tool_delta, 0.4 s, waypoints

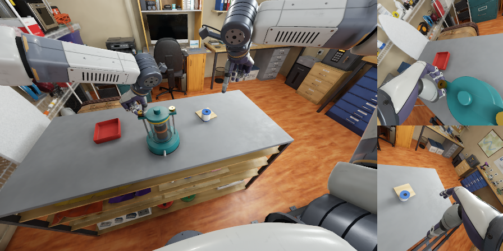R 163 235 466, 0 100 0, 57 0 82, 96, tips 15 -12 123, 24 105 124, 6 106 125, -10 40 66, -21 39 60. L -205 341 420, 1 100 0, 91 -1 -42, 17, tips 14 -31 124, 24 -64 125, 6 -62 125, -10 -43 56, -22 -42 51. Base. Camera 568, 0 71 70, 100 0 0

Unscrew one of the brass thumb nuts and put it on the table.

R500501501500500500500t500500500i500500500m500500500r500500501l500500500 L503500498502500391485t507474490i498513495m499512494r500500500l501501501
